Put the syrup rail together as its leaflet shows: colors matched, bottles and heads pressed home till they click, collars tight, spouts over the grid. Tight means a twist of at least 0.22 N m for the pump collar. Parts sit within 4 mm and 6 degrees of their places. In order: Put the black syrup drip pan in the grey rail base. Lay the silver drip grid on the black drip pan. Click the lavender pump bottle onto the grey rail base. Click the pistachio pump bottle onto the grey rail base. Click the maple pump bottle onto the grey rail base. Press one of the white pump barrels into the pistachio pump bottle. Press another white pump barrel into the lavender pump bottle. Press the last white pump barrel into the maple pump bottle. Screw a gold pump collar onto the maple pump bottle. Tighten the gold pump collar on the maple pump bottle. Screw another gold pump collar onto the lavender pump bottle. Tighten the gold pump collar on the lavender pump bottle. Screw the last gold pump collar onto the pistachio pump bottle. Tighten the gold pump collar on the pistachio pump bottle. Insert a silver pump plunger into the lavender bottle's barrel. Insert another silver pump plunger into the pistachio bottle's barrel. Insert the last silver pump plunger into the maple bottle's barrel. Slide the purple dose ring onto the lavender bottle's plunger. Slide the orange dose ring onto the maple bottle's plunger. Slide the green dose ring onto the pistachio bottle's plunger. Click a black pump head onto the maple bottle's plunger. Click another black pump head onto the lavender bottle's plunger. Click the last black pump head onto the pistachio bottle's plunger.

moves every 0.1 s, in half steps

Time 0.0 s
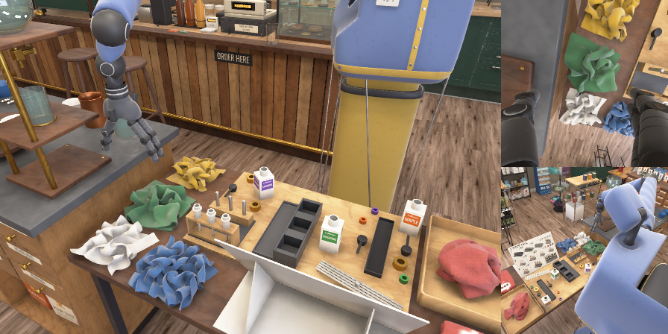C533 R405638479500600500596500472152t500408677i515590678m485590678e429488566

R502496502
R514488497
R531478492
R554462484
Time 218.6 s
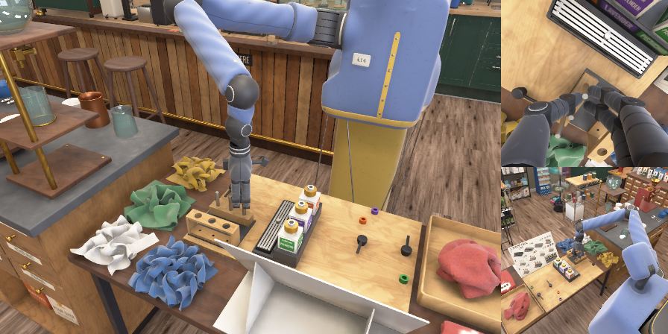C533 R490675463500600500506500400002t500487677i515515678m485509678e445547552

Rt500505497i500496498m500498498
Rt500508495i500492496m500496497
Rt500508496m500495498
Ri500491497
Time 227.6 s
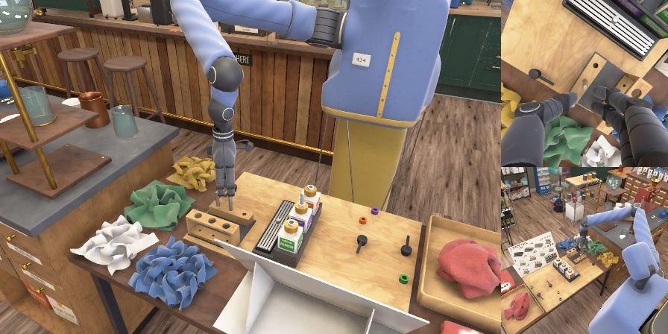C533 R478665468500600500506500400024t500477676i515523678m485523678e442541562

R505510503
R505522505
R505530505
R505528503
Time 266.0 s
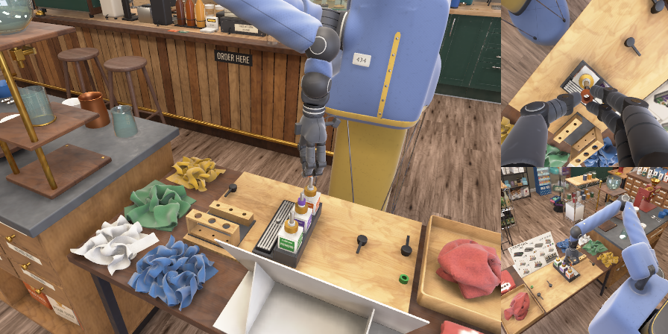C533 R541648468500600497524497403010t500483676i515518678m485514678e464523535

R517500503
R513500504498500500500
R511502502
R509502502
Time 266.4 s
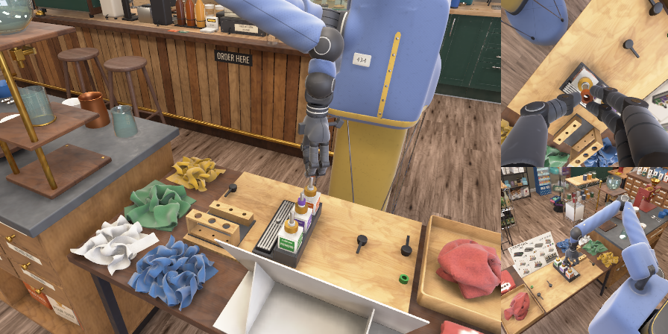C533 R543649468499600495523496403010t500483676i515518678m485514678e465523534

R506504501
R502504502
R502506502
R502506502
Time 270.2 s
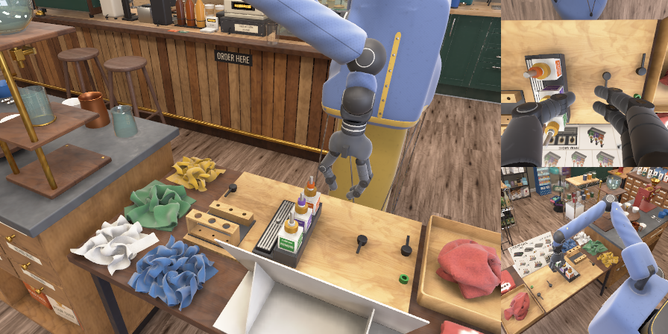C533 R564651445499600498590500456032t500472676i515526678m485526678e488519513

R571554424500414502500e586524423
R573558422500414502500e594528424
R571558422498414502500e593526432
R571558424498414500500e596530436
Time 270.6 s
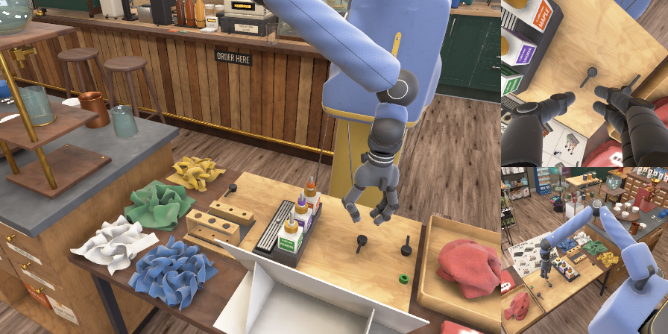C533 R580664428499600499598501518032t500472676i515526678m485526678e508523497

R573558422500414500500e603532438
R569556424500416500500e606532444
R568556427498418500500
R565550431498424500500e579560453
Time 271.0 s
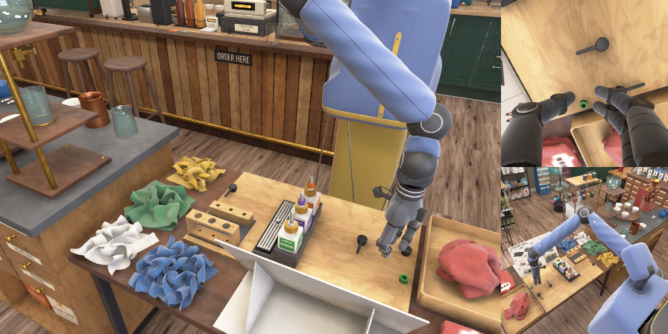C533 R594676412500600500570500571032t500472676i515526678m485526678e531529485

R551540446498440500500e548570463
R536530461498456498500e527562473
R522518476498472498500e515544483
R514508487498484500500e508532488
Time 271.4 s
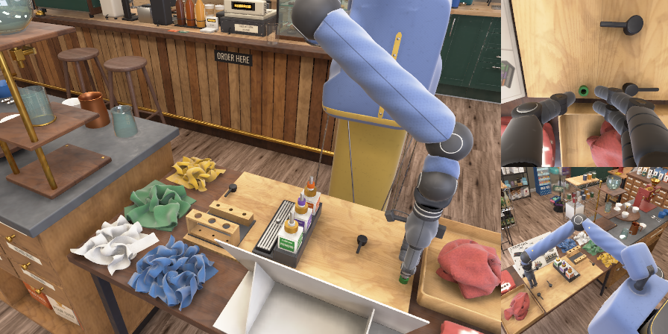C533 R601682404501600501547499588032t500472676i515526678m485526678e539541479

R507504495498492500500e503522493
Re501514496
hold
R500496502
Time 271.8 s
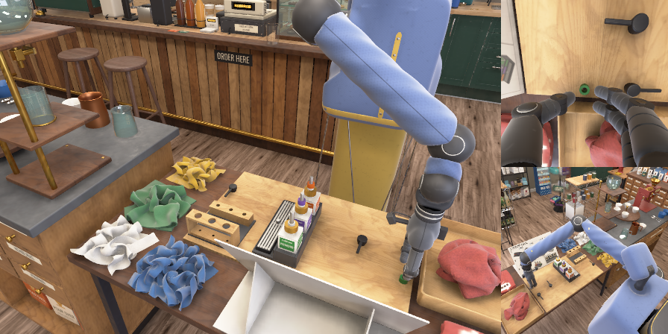C533 R602682404500600500545500589032t500472676i515526678m485526678e539543478

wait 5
R500498502
hold
hold
R500498500
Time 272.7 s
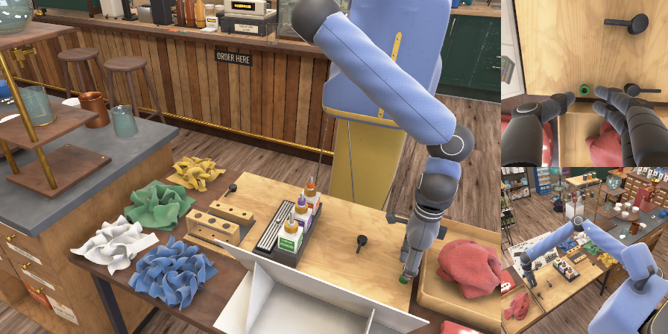C533 R601682404501600500545500589032t500472676i515526678m485526678e539543478

hold
R500500502
R500512500
R500524498500500502500e500540490
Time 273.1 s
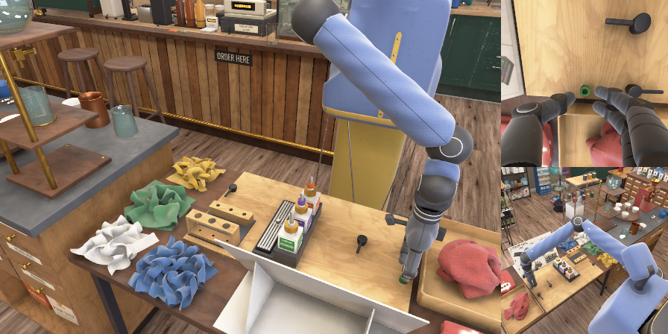C533 R601684404500600500545500589032t500472676i515526678m485526678e539543478

R499530496e494554489
R500530500e494548491
R500526500
R502522502t500504500i500495500m500495500
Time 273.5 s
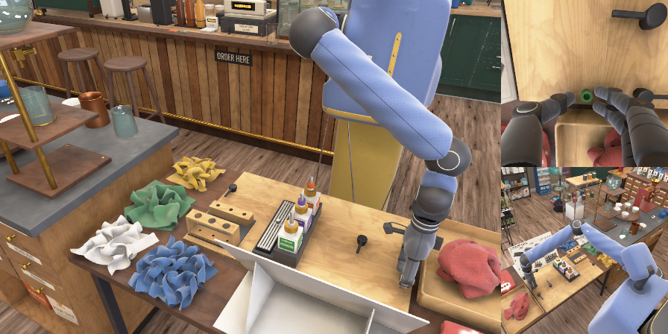C533 R601691403500600500545500589031t500472676i515526678m485526678e538552477

R502514502t500505500i500494500
R500508502i500494500m500495500
R500502502t500505500i500494500m500495500
Rt500505500i500494500m500495500
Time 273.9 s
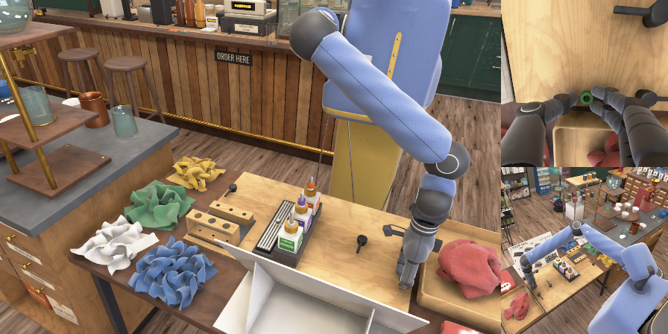C533 R601692403500600500545500589019t500479676i515521679m485520678e538553476

Ri500494499m500495500
Rt500505500i500493499m500495500
Rt500499500i500497499m500499500
Rt500503499i500497499m500497499
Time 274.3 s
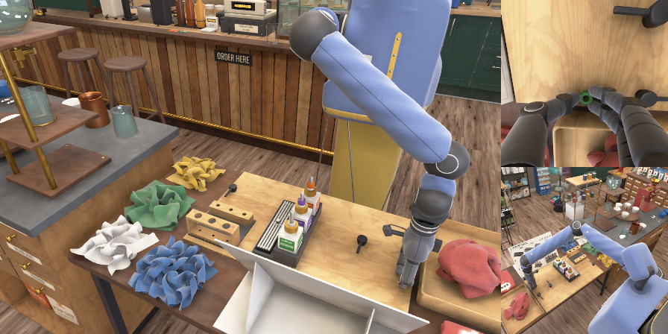C533 R601692403500600500545500589014t500481677i515517678m485518679e538553476

Rt500506497i500495498m500494498
Rt500509496i500494497m500493497
Rt500508497i500494498
Ri500494498m500493498
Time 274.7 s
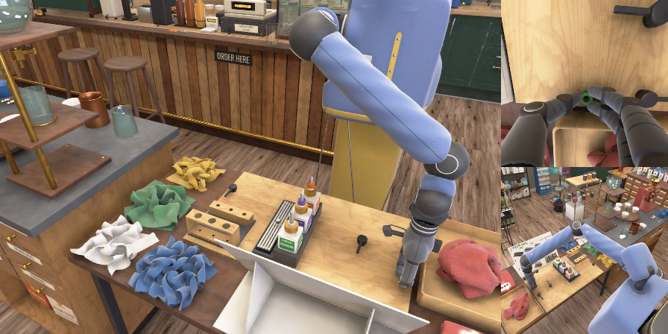C533 R601692403500600500545500589011t500482676i515516678m485516678e538553476

R502494502
R500474502
R494448503
R473424509
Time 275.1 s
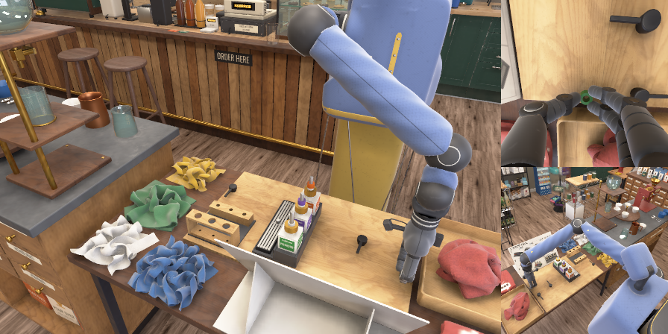C533 R600686403500600500545500589011t500482676i515516678m485516678e537550477

R448412518
R422418527e432438537
R400430533502500500500e420444543
R390444534e415456546
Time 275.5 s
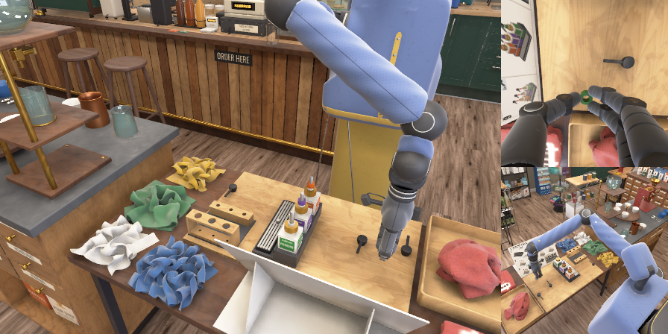C533 R582670409500600499545500589011t500482676i515516678m485516678e522536485

R386452535504500499500e417464548
R389454537e420464551
R389452537e423464555
R391452536502500500500e429468556
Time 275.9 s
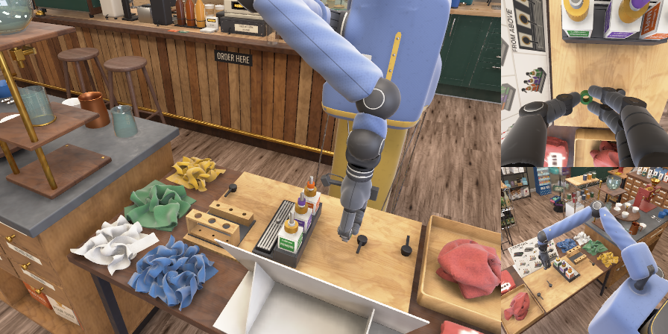C533 R558660416501600500545499589011t500482676i515516678m485516678e504528497

R388452535e431470557
R392456534e437474556
R400456531e448476550
R420464527504500501500e461482542
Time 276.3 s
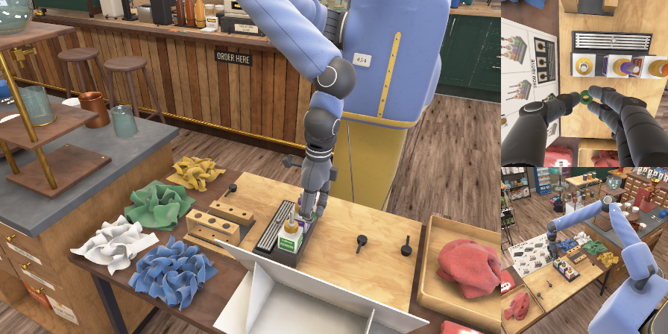C533 R535651423501600501545499590011t500482676i515516678m485516678e489520510

R443472521e475488529
R468484512e484496515
R481488506e491498508
R492494503e496500503
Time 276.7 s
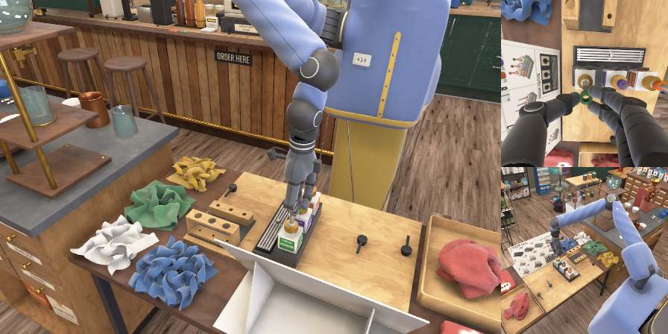C533 R528648425501600502545498589011t500482676i515516678m485516678e485518516

R498496502
hold
hold
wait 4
R504498501
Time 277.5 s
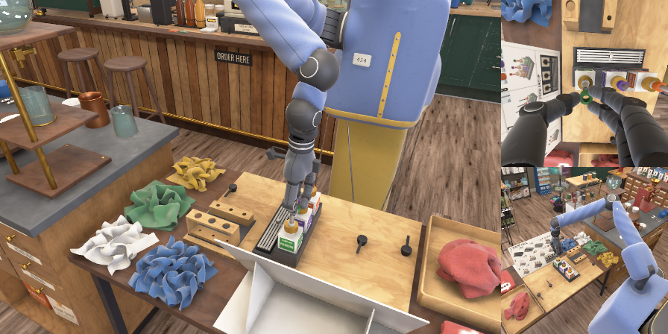C533 R528648425501600502545498589011t500482676i515516678m485516678e485518516

R506498501
hold
hold
hold
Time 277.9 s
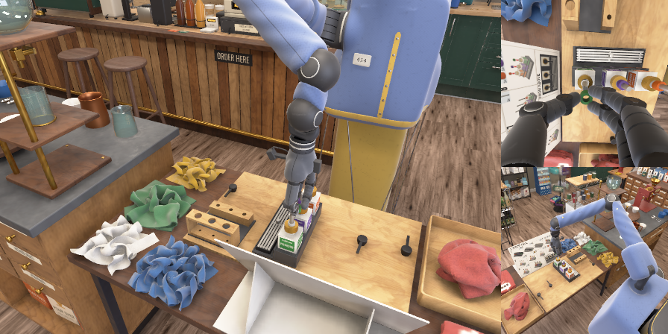C533 R528648425501600502545497589011t500482676i515516678m485516678e485518515

R496498503497500496500
R493498505497500494500
R491498506
R494498503
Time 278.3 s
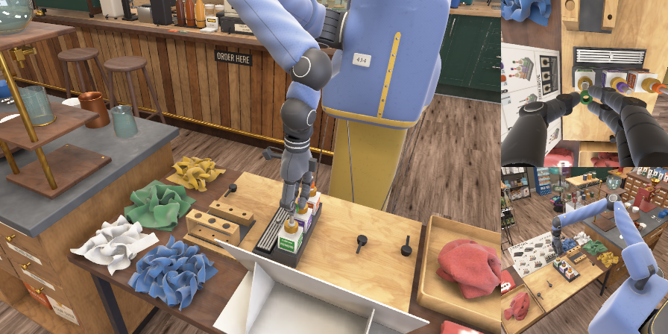C533 R526649426503600501544497590011t500482676i515516678m485516678e482518518

R498500502
R498502502i500495499m500493497
R500504502
R500504502
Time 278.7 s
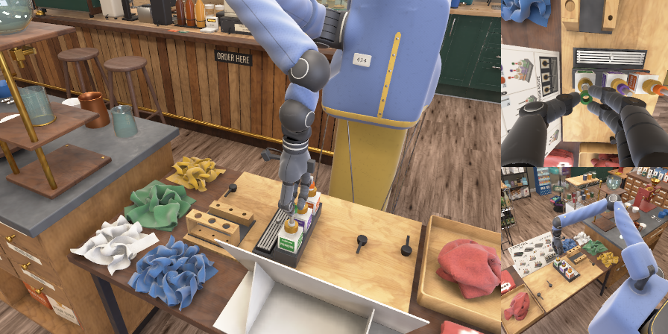C533 R526650426503600501545497590011t500482676i515516678m485516678e482519518

R502504502
R502506502
R504506501
R502506502
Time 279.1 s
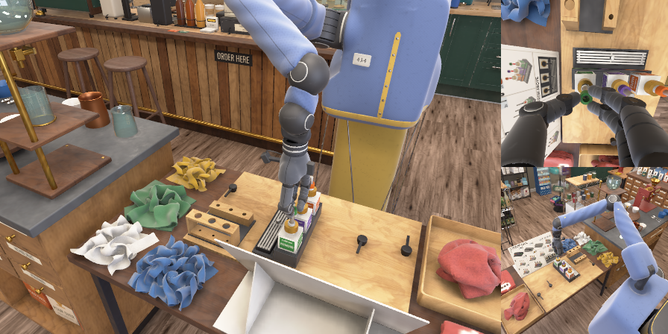C533 R526651426503600501545498589011t500482676i515516678m485516678e481520518

hold
R502500502
hold
hold
R502512500
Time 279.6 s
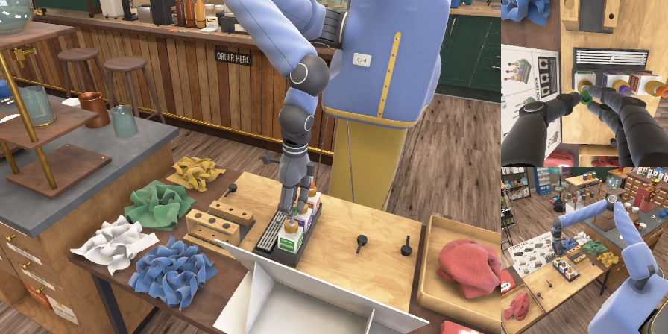C533 R526652426503600501545498589011t500482676i515516678m485516678e481521517

R502528500
R502536502
R502530502
R502516502
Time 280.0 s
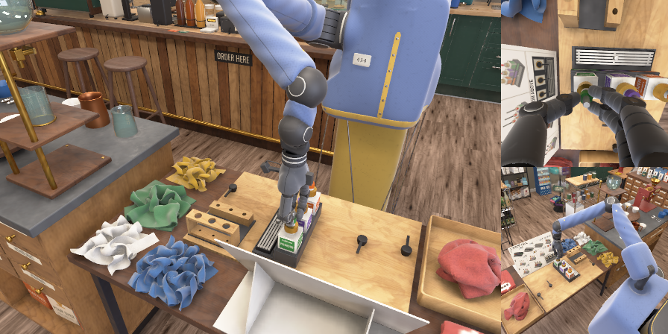C533 R526659426503600501545497589011t500482676i515516678m485516678e480525516

R504504501
R504498501
hold
hold
Rt500506498i500496498m500495498
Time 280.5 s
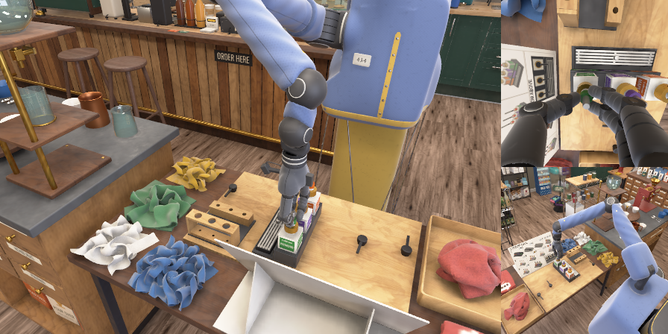C533 R526660426503600501545498589011t500482676i515516678m485516678e480525515

R502500502t500502499i500499499m500498499
Rt500499500i500501500m500501500
Rt500498500i500502500m500502500
Rt500497500i500503500m500503500
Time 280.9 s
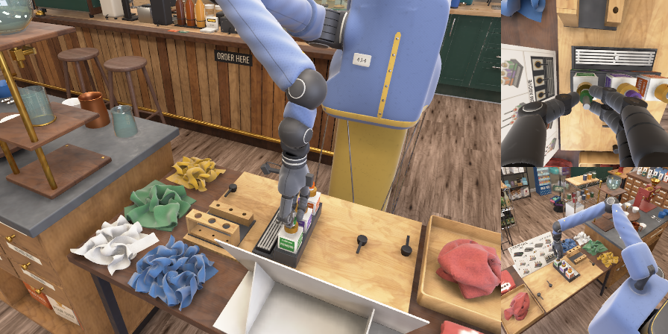C533 R526660426503600501545498589015t500480676i515517678m485518678e480526515

Rt500496500i500505500m500504500
Rt500493500i500509500m500508500
Rt500495500i500507500m500506500
hold
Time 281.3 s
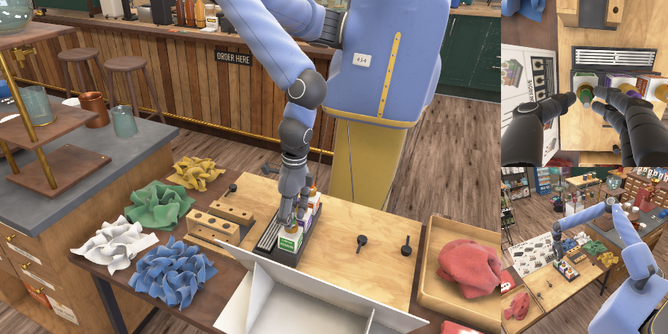C533 R526660426503600501545497589028t500474676i515525678m485525678e480526515

R502494500i500501500e506498497
R504474499e506488501
R506452501500502500500e505478507
R517434505500508500500e508470511
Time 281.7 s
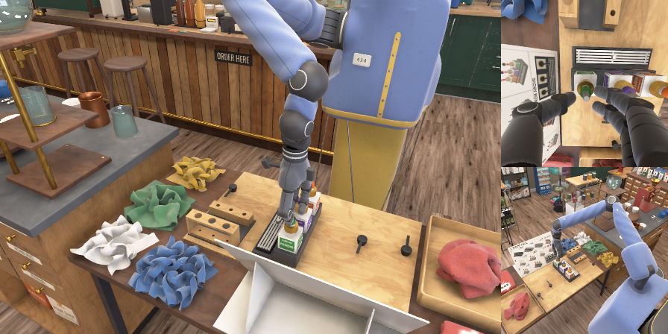C533 R526654426503600501546498589029t500474676i515526678m485525678e481522517

R532434508500516502500t500499501
R557456514500528502500
R576488516502540502500t500495500i500504500m500505500
R589528520502548502500t500495500i500505500
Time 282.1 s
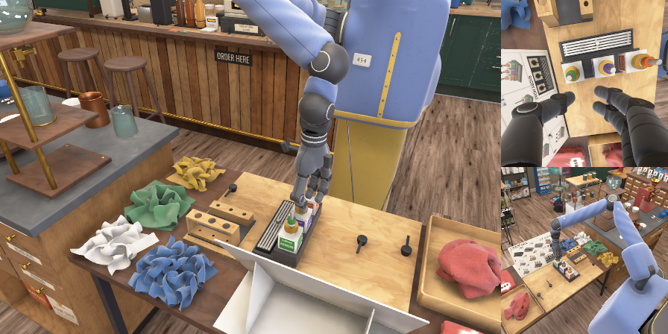C533 R539647429502600501565498576034t500471677i515527678m485527678e483519517

R597552521500550502500e518546456
R598566523500550502500e522554451
R596570523500550500500e525562449
R592576524500550500500e527568448
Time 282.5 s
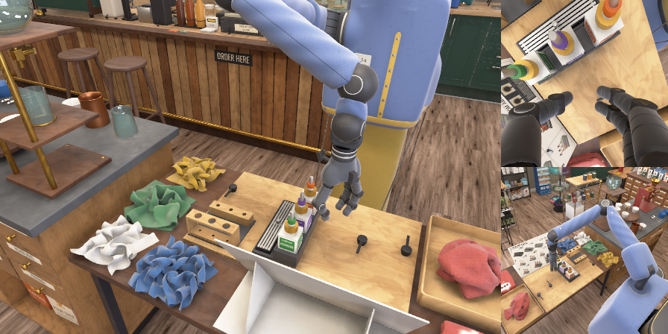C533 R558662434501600501588499547040t500468677i515530678m485530678e488529507

R592576524498548500500
R587572521498546502500
R583566519500544500500
R568552516500534500500
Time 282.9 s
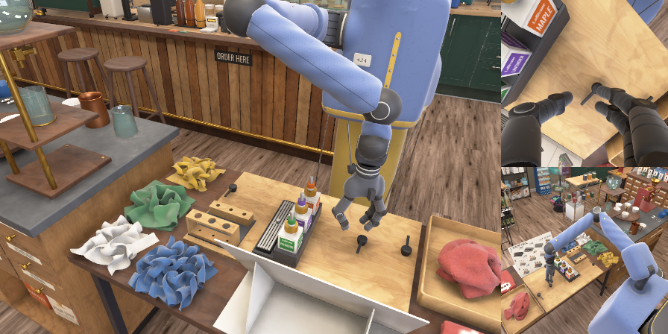C533 R575677438500600500599500516040t500468677i515531678m485530678e496543496

R547538512498524500500
R530522509498516500500
R518512507500510500500
R511504502
